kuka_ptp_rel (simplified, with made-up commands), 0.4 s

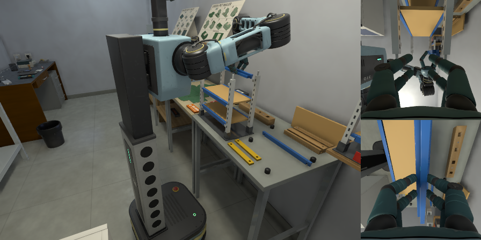R joints 109 25 -95 95 -72 92 -101, 452 -49 1101, 0 0 -100, 99 -17 0, 13, tips 19 -13 129, 19 15 130, -19 15 130, -19 -14 130. L joints 54 64 -46 94 -37 82 15, 447 179 1127, -17 -92 -35, 98 -18 0, 30, tips 18 23 131, 19 -24 131, -19 -23 131, -19 23 131. Torso joints 731. Base. Camera -310 -765 1350, 44 77 -47, 86 -51 -3

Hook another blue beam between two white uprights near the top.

R: PTP_REL {A1 -0.36, A2 -0.34, A3 -0.50, A4 -2.01, A5 -0.32, A6 0.08, A7 0.73}
R: GRIP(0.0)
L: PTP_REL {A1 0.00, A2 -0.01, A3 0.00, A4 -0.06, A5 0.01, A6 0.04, A7 -0.03}
L: GRIP(30.2)
